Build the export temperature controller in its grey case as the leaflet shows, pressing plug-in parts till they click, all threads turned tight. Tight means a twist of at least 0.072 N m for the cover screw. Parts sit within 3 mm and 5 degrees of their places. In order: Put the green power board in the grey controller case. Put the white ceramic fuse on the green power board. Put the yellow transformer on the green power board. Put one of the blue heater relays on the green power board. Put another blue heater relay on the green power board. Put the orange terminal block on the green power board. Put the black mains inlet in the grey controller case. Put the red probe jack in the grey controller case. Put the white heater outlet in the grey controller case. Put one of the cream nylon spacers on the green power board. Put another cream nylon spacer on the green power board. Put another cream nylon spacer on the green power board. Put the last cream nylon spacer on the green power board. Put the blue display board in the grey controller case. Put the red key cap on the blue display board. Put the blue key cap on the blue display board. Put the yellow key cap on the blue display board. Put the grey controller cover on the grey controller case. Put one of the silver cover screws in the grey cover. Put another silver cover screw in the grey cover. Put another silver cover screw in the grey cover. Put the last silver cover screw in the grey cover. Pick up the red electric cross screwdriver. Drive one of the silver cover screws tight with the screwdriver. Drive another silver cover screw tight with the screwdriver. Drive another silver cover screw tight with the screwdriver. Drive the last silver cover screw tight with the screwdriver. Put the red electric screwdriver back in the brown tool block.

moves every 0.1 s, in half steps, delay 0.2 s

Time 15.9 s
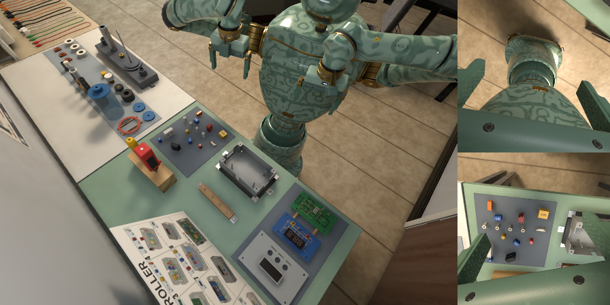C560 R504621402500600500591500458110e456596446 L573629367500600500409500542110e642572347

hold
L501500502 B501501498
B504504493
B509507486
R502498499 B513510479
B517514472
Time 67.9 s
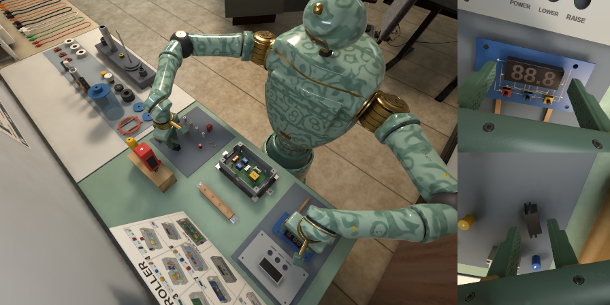C560 R447677364500600499470499405033e460616435 L558681273500600499429501570086e629615278

R502522501
R503540499502500501500
R503530499
R500512500
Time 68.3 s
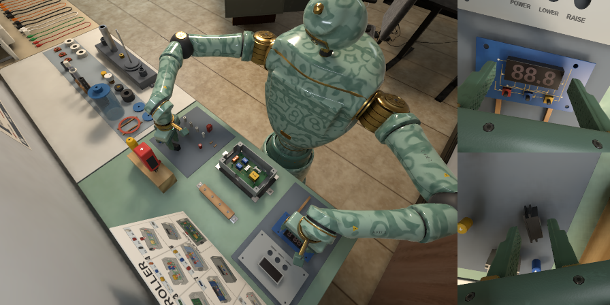C560 R447680364500600499470499405033e460617435 L558681273500600499429501570086e629615278

hold
hold
R502498501500500500467
hold
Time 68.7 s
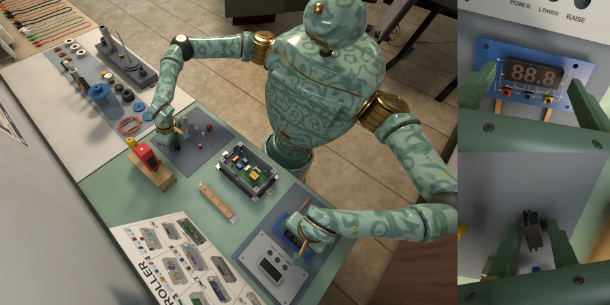C560 R447683364500600500470500405033e460619434 L558681273500600499429501570086e629615278

hold
hold
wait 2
R500456500
R506414499500504500500
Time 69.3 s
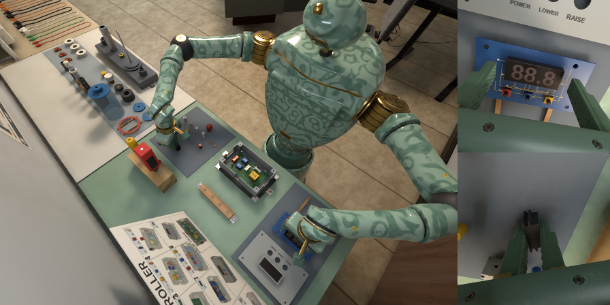C560 R447683364500600500470500405015e460619434 L558681273500600499429501570086e629615278

R531402487500518500500
R559416473500536500500
R588450458500556500500
R610484451501570498500
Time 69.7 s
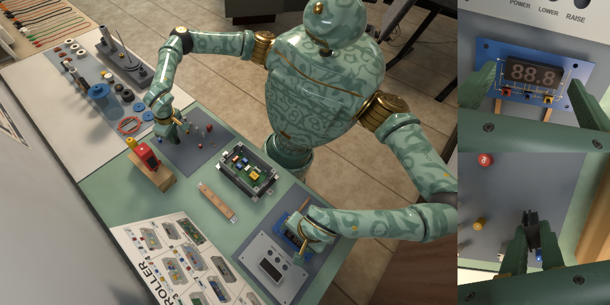C560 R452666362500600499461499408015e460612434 L558681273500600499429501570086e629615278

R618498447501576498500
R619500445498578499500
R621500446498576499500e520524424
R621500446498576499500
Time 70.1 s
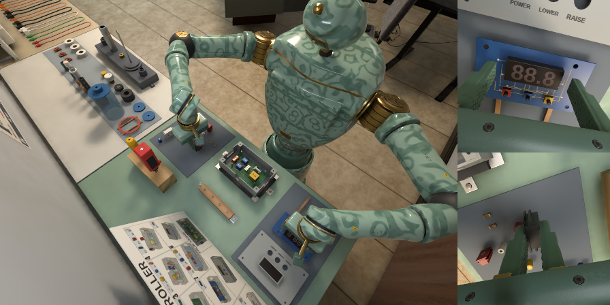C560 R475662351499600501419500441015e462610423 L558681273500600499429501570086e629615278

R619500445500578500500
R616500446500578500500
R618500447498576499500
R619500448498576499500
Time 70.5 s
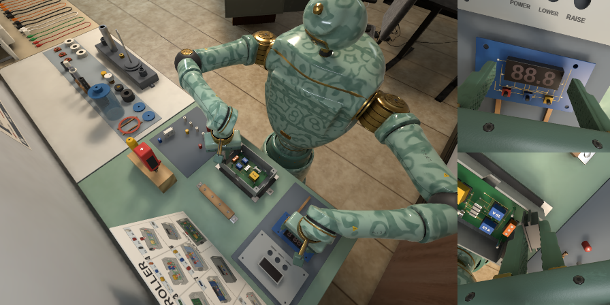C560 R501662338500600501400500497015e469615404 L558681273500600499429501570086e629615278

R617500448500576500500
R611502449499572502500e579524423
R585516463497556501500
R552530477498536499500
